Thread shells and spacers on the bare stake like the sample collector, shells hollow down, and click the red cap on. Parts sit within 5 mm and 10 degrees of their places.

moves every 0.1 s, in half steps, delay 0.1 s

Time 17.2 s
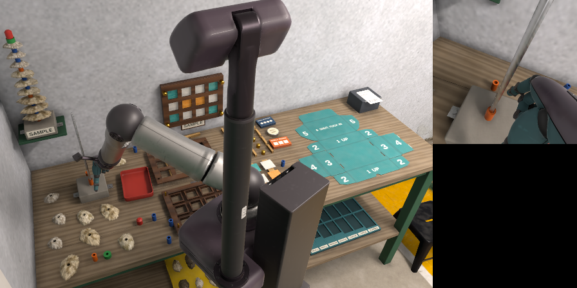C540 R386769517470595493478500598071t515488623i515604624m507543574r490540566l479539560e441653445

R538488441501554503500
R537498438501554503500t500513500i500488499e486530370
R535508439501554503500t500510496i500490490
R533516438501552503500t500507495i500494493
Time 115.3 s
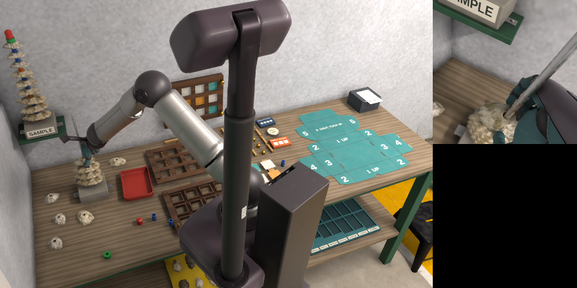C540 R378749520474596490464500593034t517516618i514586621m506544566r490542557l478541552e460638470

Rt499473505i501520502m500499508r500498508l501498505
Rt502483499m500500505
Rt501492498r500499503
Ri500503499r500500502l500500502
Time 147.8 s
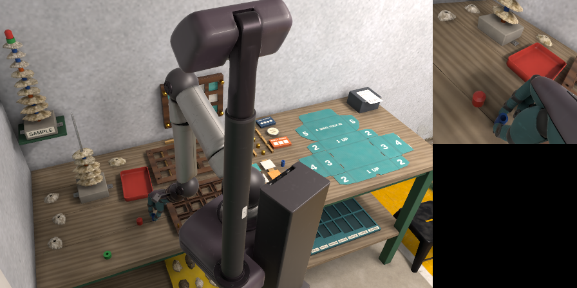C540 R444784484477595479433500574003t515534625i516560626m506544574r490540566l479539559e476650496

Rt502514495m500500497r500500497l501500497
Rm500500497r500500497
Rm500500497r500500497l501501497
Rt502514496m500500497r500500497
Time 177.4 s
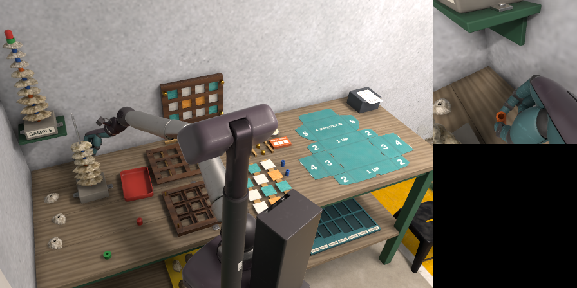C540 R373757545466581452419500558002t515536623i516561624m507545563r490543556l478542551e488702504

R536356495500528500500
R532358489500528500500
R528356480500528500500
R523358471500528500500e526408435
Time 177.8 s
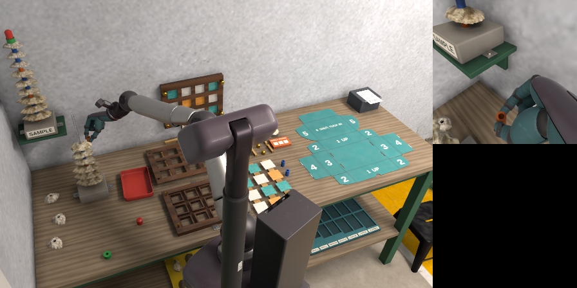C540 R378736545459581458429500570002t515536623i516561624m507545563r490543556l478542551e494685496

R521358463500528500500
R517360457500528500500
R513362451500528500500
R509366442500528500500
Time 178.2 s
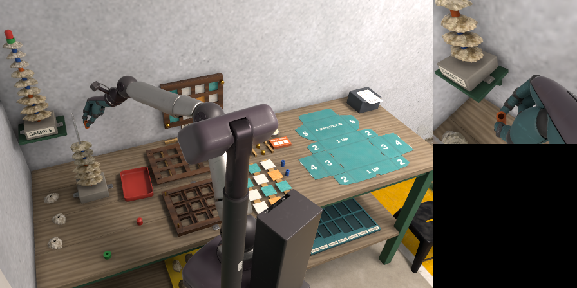C540 R381714540453581465440500580002t515536623i516561624m507545563r490543556l478542551e497671485

R505368436500528500500
R500376428500528500500
R497388425500526500500
R494410428500522500500
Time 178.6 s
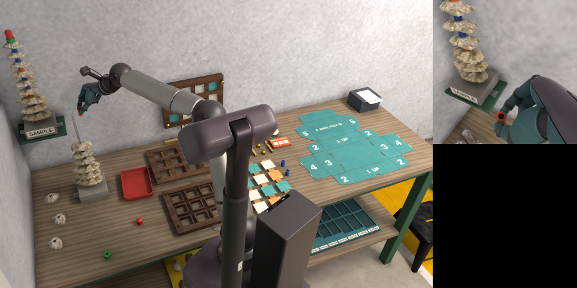C540 R381695530448581472453500588002t515536623i516561624m507545563r490543556l478542551e496662471

R494436437500518500500
R495470453500512500500
R498496468
R500506482
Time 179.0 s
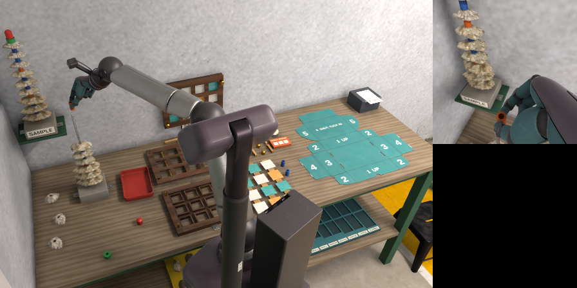C540 R379685521446581477461500592002t515536623i516561624m507545563r490543556l478542551e496658463

R502508492
hold
hold
hold
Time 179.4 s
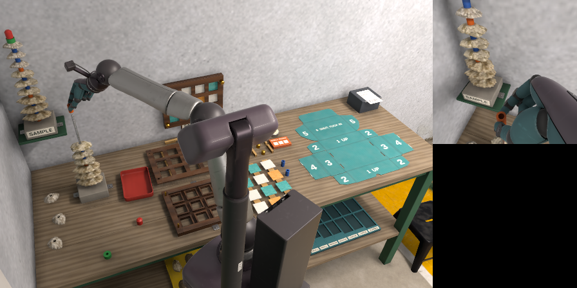C540 R379687520446581477462500592002t515536623i516561624m507545563r490543556l478542551e496658462

hold
R503500499
R503502499
R503506499
R503508499
R503510499
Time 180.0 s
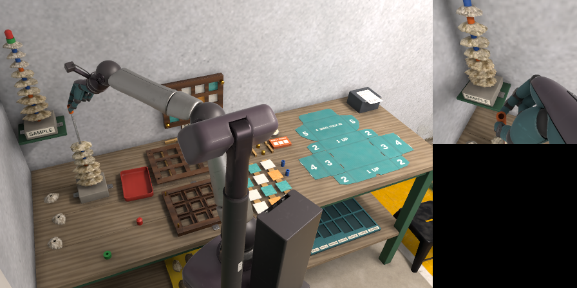C540 R379688520446581477462500592002t515536623i516561624m507545563r490543556l478542551e496658462

R503508499
R503508499
hold
hold
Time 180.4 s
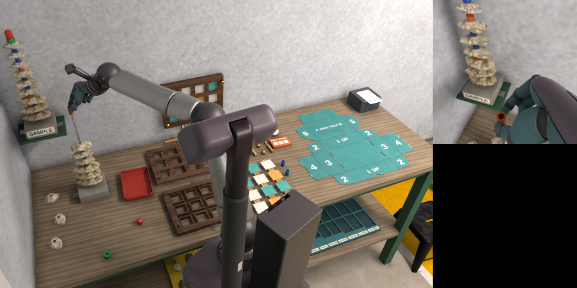C540 R379689520446581477462500592002t515536623i516561624m507545563r490543556l478542551e496658462

hold
hold
R503530499
R503564499
R504592500t502510497
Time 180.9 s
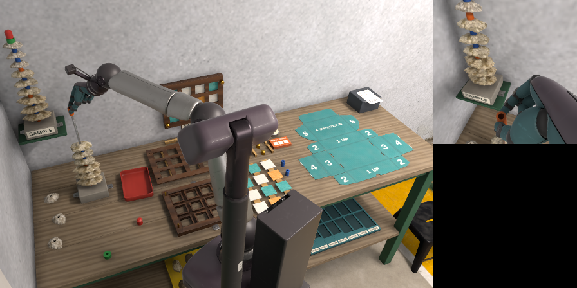C540 R379691520446581477462500592002t515536623i516561624m507545563r490543556l478542551e497658462

R504604500
R503606499
R503608499
R503598499e493508514
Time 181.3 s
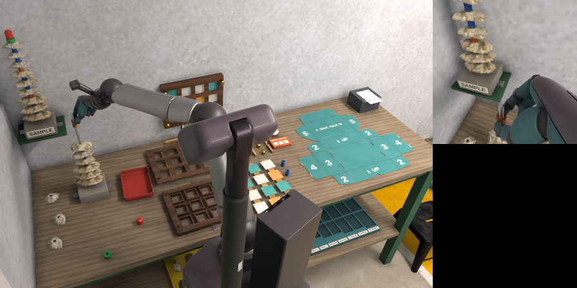C540 R379707520446581477462500592002t516536623i516561624m507545563r490543556l478542551e497658463

R503584499e493508514
R503562499e494508513
R503540499e494506508
R503520499e496504504
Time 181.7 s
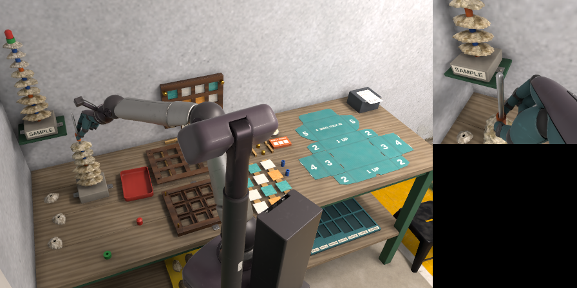C540 R379720520446581477462500592002t516536623i516561624m507545563r490543556l478542551e496659465

Re499502502
hold
R503500499
hold
